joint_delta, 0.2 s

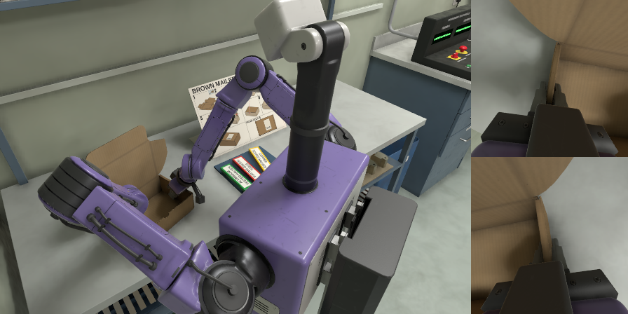R joints 121 10 28 108 -109 -40 127, 549 -123 25, 53 -2 -85, -5 -100 0, 13. L joints 122 10 30 103 -91 -39 102, 557 117 38, 45 3 -89, -5 -100 -6, 16. Torso joints 789. Base. Camera -123 469 856, 45 -65 -61, -83 -56 -1

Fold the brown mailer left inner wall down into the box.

R499499500497501502497487 L499500500497502501497499 B500500500
